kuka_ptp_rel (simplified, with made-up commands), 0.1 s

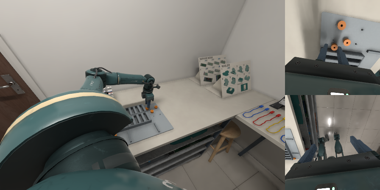R joints 114 37 -90 107 -68 98 -108, 398 -124 313, 0 0 -100, 0 -100 0, 110. L joints 70 75 -84 86 -95 76 -8, 432 488 52, 0 1 -100, -34 -94 0, 31. Torso joints 394. Base. Head 54 36. Camera 81 71 538, 48 65 -59, 81 -59 0

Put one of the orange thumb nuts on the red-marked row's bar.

L: PTP_REL {A1 0.01, A2 -0.08, A3 0.01, A4 -0.02, A5 -0.02, A6 0.03, A7 0.06}
